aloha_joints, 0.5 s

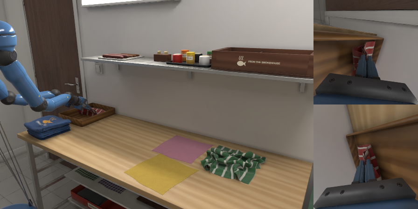R joints -19 24 64 -24 -40 -57, 730 -54 94, 79 -1 -61, -61 3 -79, 6. L joints -13 22 67 -12 -38 -73, 733 91 93, 79 -6 -61, 61 -2 79, 7. Torso joints 747. Base. Camera -595 -1553 724, 80 52 -30, 54 -84 -2
[-0.232, 0.392, 1.169, -0.208, -0.664, -1.280, 0.07, -0.333, 0.426, 1.118, -0.427, -0.702, -0.998, 0.06, 0.747, 0.000, 0.000, 0.000]

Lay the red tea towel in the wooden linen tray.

[-0.239, 0.383, 1.191, -0.146, -0.842, -1.316, 0.06, -0.328, 0.411, 1.150, -0.298, -0.865, -1.094, 0.05, 0.747, 0.000, 0.000, 0.000]
